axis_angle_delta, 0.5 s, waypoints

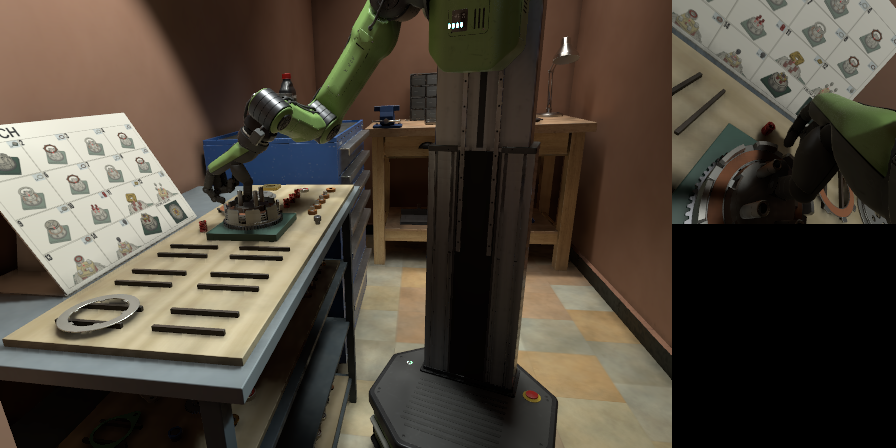R 393 -429 889, -5 -4 -100, 31 -95 2, 11, tips 18 27 107, 18 63 108, 7 43 69, -10 41 61. Base. Camera 1049 207 1121, -83 -47 -31, -48 87 -5

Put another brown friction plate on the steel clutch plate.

position: 0.0 0.0 3.0; rotation: -0.97 -0.21 0.14 0.4; gripper: 1.1; thumb: 0.0 0.1 0.0; index: 0.0 0.1 0.0; middle: 0.0 0.0 0.2; ring: 0.0 0.0 0.2
base: 0.0 0.0 0.0
